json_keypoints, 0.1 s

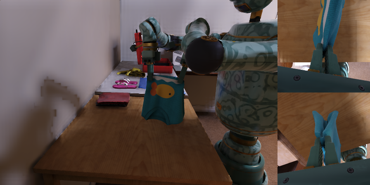R 497 38 275, -7 8 -99, -23 -97 -7, 7. L 368 67 277, 21 2 -98, -24 -97 -7, 7. Base. Camera 511 789 485, 5 -93 -35, -100 -6 2
{"right": {"points": [504.9, 27.7, 394.4, 500.0, 50.8, 275.9, 493.7, 24.5, 274.2]}, "left": {"points": [342.3, 65.5, 394.2, 364.6, 54.2, 276.1, 371.1, 80.5, 277.9]}, "base": [0.0, 0.0, 0.000]}

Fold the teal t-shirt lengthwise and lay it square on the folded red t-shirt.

{"right": {"points": [505.0, 27.6, 394.5, 499.7, 49.3, 275.9, 494.1, 25.9, 274.4]}, "left": {"points": [342.2, 65.5, 394.3, 364.5, 54.1, 276.2, 371.1, 80.5, 278.0]}}
